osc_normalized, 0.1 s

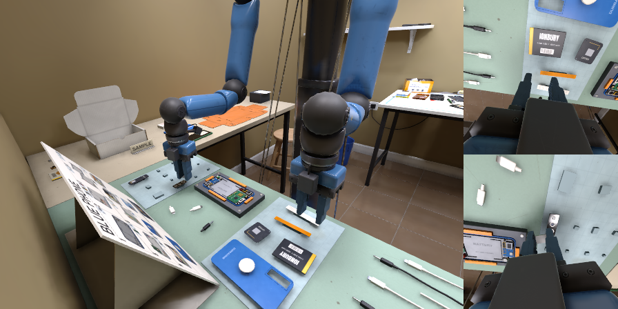R 505 -141 853, 0 -1 -100, 34 -94 0, 21. L 451 282 903, 0 0 -100, 0 -100 0, 34. Base. Camera 834 442 1252, -61 -64 -46, -70 71 -6

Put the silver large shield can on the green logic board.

[-0.024, 0.094, 0.004, 0.003, -0.004, -0.251, 0.77, 0.000, 0.000, 0.000, 0.000, 0.000, 0.000, 0.28, 0.000, 0.000, 0.000]
